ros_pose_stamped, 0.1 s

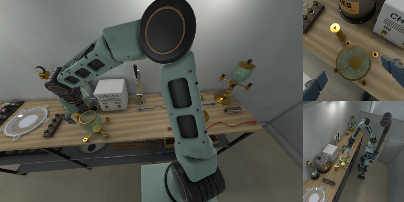R 363 461 224, 25 25 -94, 74 -68 2, 122. Base. Head -5 47. Camera -1 128 684, 68 -6 -73, -9 -100 0
pose: {position: {x: 0.3632, y: 0.4605, z: 0.2241}, orientation: {x: -0.901, y: -0.396, z: -0.167, w: 0.065}}
gripper: {position: 0.1223}
base: {forward: 0.0000, left: 0.0000, turn_left: 0.000}
head: {pan: -0.085, tilt: 0.821}

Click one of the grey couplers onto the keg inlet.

pose: {position: {x: 0.3661, y: 0.4526, z: 0.2243}, orientation: {x: -0.898, y: -0.403, z: -0.164, w: 0.062}}
base: {forward: 0.0000, left: -0.0001, turn_left: 0.000}
